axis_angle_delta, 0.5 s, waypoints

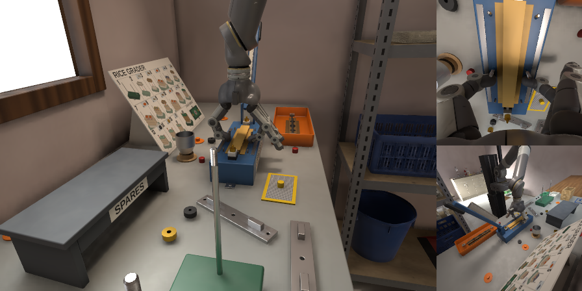R 508 -317 67, 0 0 -100, -99 13 0, 48, tips 0 -37 158, 30 113 167, 0 35 161, -30 113 166. Base. Camera 482 397 356, 11 -91 -39, -99 -11 -4

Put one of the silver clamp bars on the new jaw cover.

position: -0.2 0.5 3.4; rotation: 0.16 0.06 0.98 1.0; thumb: 0.0 0.0 0.0; index: 0.0 1.2 -1.0; middle: 0.0 0.0 0.0; ring: 0.0 1.1 -0.9
base: 0.0 0.0 0.0
